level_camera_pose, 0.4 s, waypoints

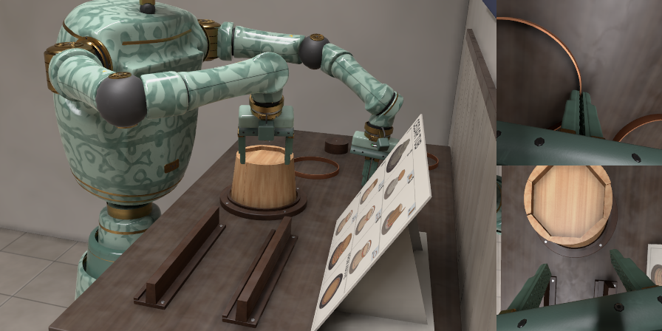R 44 438 1180, 1 95 31, 100 -1 -2, 85. L 312 569 1369, -10 99 2, -95 -10 28, 3. Base. Camera 586, 1 36 93, 100 -2 0
R511609545501595531600499498085 L578642592490599502405490528003 B500500500

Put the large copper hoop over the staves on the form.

L578640592490600502405490528000
